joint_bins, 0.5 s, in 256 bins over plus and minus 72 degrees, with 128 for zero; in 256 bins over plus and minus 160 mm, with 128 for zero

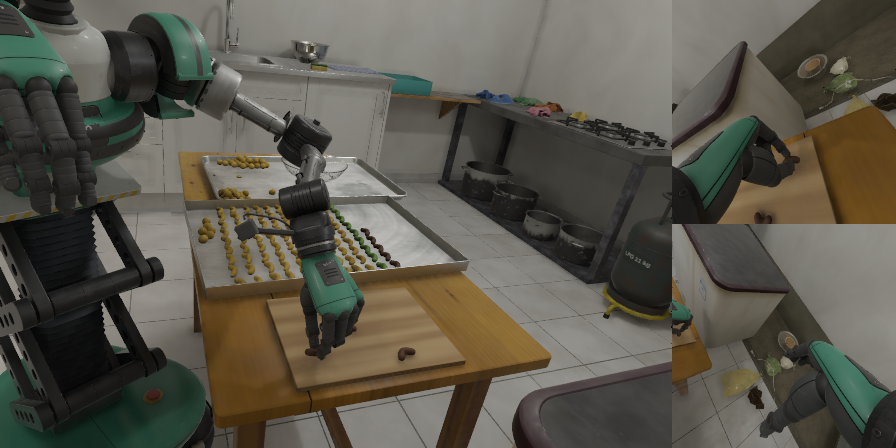R joints 96 52 -50 122 69 -105 58, 488 -167 337, 0 0 -100, 100 0 0, 96, tips 15 -12 123, 21 106 124, 4 106 125, -13 107 122, -28 104 102. L joints 68 45 -66 102 43 -63 40, 589 125 45, 0 1 -100, -96 29 0, 0, tips 15 -36 124, 16 -57 126, 7 -44 67, -10 -41 60, -21 -40 55. Torso joints 162. Base. Camera 903 -307 490, -54 74 -41, 76 63 13

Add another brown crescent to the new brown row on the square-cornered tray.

128 128 128 128 128 128 128 255 128 128 128 128 128 128 128 128 128 128 128 128 128 128 128 128 132 130 133 128 124 131 0 129 128 129 128 128 128 128 128 129 128 128 128 128 128 128 128 128 128 128
